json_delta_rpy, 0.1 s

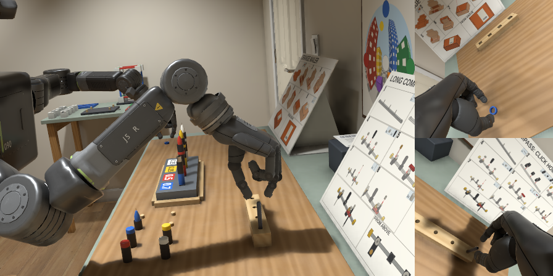R 643 -330 106, 0 0 -100, 100 0 0, 9, tips 15 30 124, 15 64 126, 7 43 74, -9 40 66, -21 39 60. L 410 424 44, 0 0 -100, -100 0 0, 13, tips 15 -27 124, 15 -67 126, 6 -43 74, -9 -40 66, -21 -39 60. Base. Camera 581 -996 371, -2 97 -24, 100 0 -10

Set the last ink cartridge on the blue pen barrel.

{}
